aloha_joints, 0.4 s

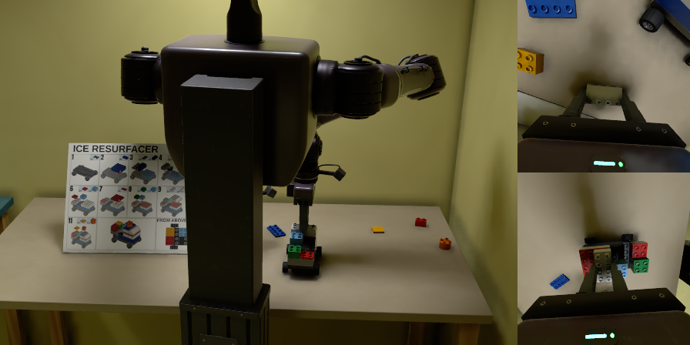R joints 86 29 -116 122 -68 -18 85, 308 -92 112, 0 0 -100, -100 -8 0, 25. L joints 81 19 -128 106 -52 -19 -65, 320 79 19, 0 0 -100, -85 -52 0, 63. Torso joints 810. Base. Camera -1221 -322 852, 91 21 -36, 22 -97 0
[1.410, 0.338, -2.234, 1.854, -0.909, -0.333, -1.139, 0.57, 1.497, 0.512, -2.020, 2.126, -1.180, -0.309, 1.490, 0.23, 0.810, 0.000, 0.000, 0.000]

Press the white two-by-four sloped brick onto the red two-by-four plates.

[1.412, 0.338, -2.233, 1.850, -0.909, -0.328, -1.142, 0.46, 1.463, 0.499, -2.037, 2.083, -1.152, -0.333, 1.457, 0.00, 0.810, 0.000, 0.000, 0.000]
